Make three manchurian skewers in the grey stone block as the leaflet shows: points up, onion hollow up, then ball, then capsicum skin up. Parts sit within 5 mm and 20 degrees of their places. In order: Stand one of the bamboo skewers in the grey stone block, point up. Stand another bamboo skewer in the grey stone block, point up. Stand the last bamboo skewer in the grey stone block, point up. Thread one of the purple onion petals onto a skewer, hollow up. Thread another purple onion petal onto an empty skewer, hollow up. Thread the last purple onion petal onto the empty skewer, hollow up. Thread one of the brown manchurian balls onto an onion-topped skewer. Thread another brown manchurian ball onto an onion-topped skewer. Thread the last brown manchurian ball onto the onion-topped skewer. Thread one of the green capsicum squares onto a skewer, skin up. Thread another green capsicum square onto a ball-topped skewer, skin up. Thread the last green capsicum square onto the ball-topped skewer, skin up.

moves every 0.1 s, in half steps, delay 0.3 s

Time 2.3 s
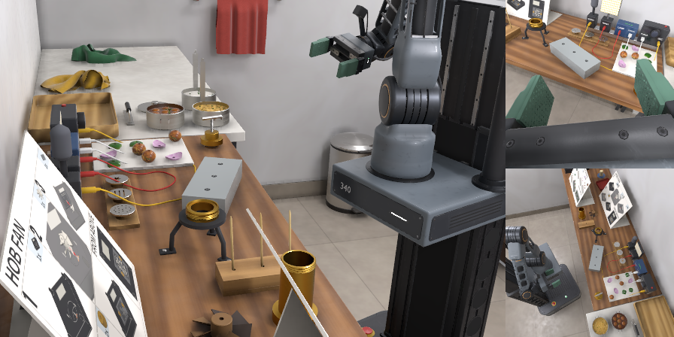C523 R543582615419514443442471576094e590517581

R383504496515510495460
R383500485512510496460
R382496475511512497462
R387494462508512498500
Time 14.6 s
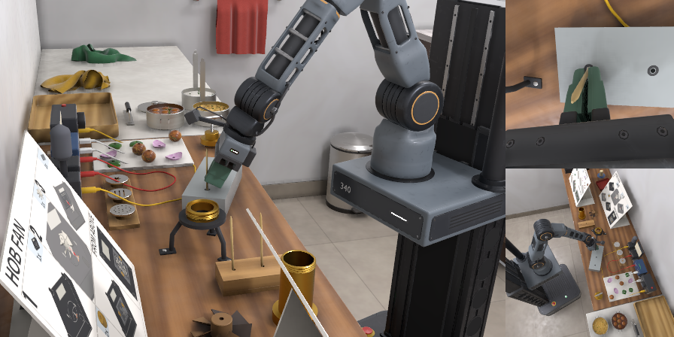C523 R484632540457590498497500600003e558526567

hold
R500504500500500500519
hold
hold
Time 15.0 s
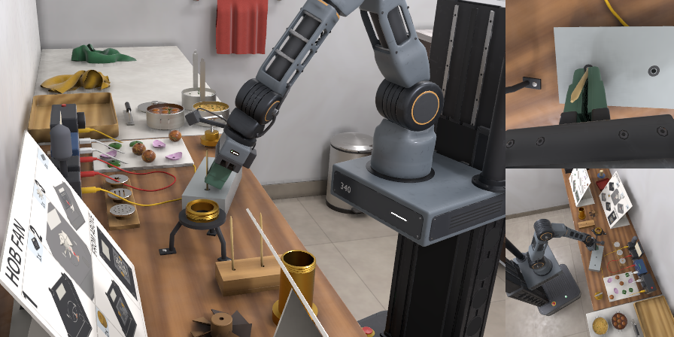C523 R484632540457590498497500600002e557526566

hold
hold
hold
R500494500
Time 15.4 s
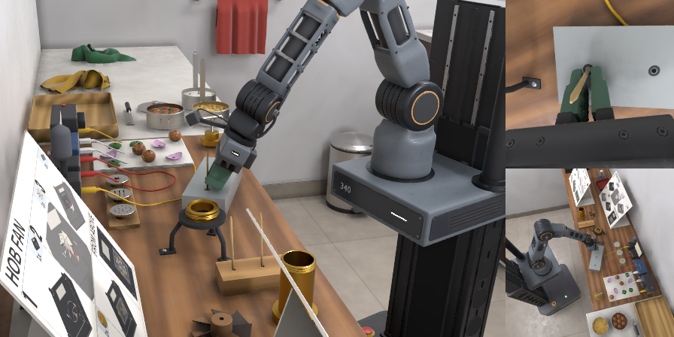C523 R484633540457590498497500600012e557526566

R500474500
R500448500
R500422500
R501406498502500501500
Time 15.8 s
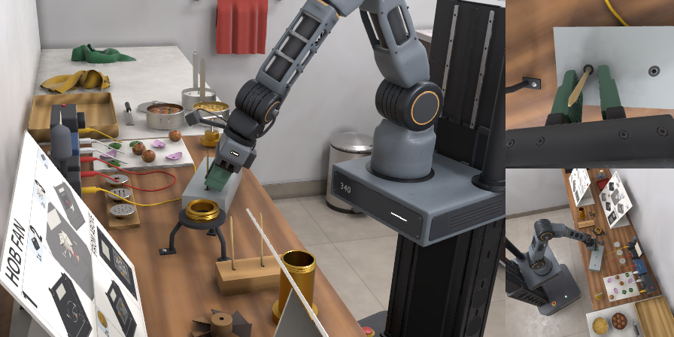C523 R484632540457590498497500600021e557526566

R507402485501500503500
R514410466501498503500
R524442437500496500500
R533472412499492497500
